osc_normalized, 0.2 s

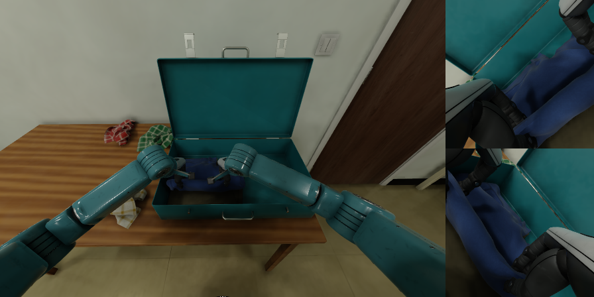R 518 -10 84, -7 -2 -100, 96 27 -8, 3, tips 16 31 124, 21 49 124, 4 48 126. L 516 156 85, -8 0 -100, -100 -1 8, 4, tips 15 -24 124, 20 -42 123, 6 -44 124. Base. Head 0 43. Camera 160 0 585, 73 0 -68, 0 -100 0

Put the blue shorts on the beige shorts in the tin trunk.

[-0.071, 0.000, -0.050, -0.008, 0.023, 0.000, 1.00, 0.000, 0.000, 0.000, 0.000, 0.000, 0.000, 0.000, 0.000, 0.000, -0.070, -0.003, -0.051, 0.000, 0.015, 0.001, 1.00, 0.000, 0.000, 0.000, 0.000, 0.000, 0.000, 0.000, 0.000, 0.000, 0.000, 0.000, 0.000, 0.000, 0.000]
